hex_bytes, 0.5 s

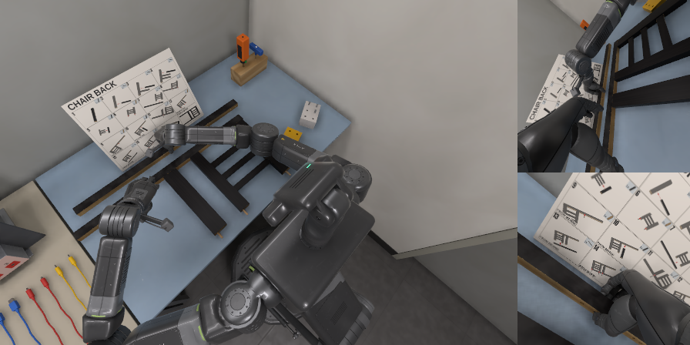R -320 913 531, 0 100 0, -72 0 70, 24, tips 16 26 124, 21 63 124, 4 66 125, -12 66 122, -28 64 109. L -301 778 251, -25 97 5, -16 1 -99, 96, tips 15 12 123, 21 -105 125, 4 -106 125, -13 -106 121, -28 -104 103. Base. Camera 930, 6 90 43, 100 -7 0

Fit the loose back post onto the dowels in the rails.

7EB76F4577657FC7E4E8C8008008008008008008008008008008008008008008008CD80A6017D196B7CE58E8027008067FE8CA80380190980080190E8008008A084A800800800
